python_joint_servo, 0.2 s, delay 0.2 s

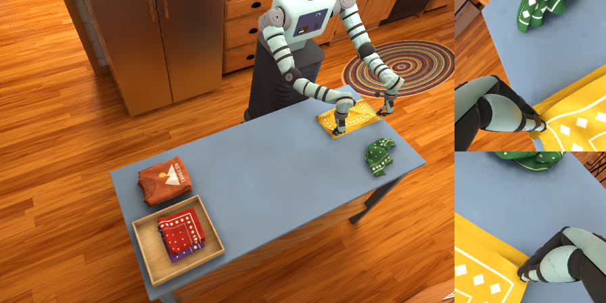R joints 60 12 -23 53 57 -106 74, 605 -114 871, -37 9 -93, 90 -22 -38, 0, tips 9 40 104, 15 40 105, 3 44 108. L joints 57 15 -14 55 54 -108 65, 611 180 871, -37 -8 -92, -90 -20 38, 0, tips 14 -35 106, 14 -42 105, 6 -40 107. Torso joints 281. Base. Camera 1220 -1092 2098, -50 27 -82, 45 89 3
right.servo_j([1.050, 0.212, -0.401, 0.930, 0.986, -1.856, 1.294])
right.gripper.move(0.000)
right.move_thumb(0.009, 0.040, 0.104)
right.move_index(0.015, 0.040, 0.105)
right.move_middle(0.003, 0.044, 0.108)
left.servo_j([0.990, 0.268, -0.239, 0.962, 0.938, -1.877, 1.130])
left.gripper.move(0.000)
left.move_thumb(0.014, -0.035, 0.106)
left.move_index(0.014, -0.042, 0.105)
left.move_middle(0.006, -0.040, 0.107)
torso.move(0.281)
base.move(0.000, 0.000, 0.000)

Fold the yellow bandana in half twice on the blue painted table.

right.servo_j([1.082, 0.202, -0.414, 0.835, 0.960, -1.770, 1.240])
right.move_thumb(0.015, 0.055, 0.098)
right.move_index(0.016, 0.030, 0.100)
right.move_middle(0.004, 0.033, 0.103)
left.servo_j([1.019, 0.264, -0.256, 0.876, 0.912, -1.796, 1.085])
left.move_thumb(0.014, -0.054, 0.099)
left.move_index(0.016, -0.030, 0.101)
left.move_middle(0.004, -0.033, 0.103)
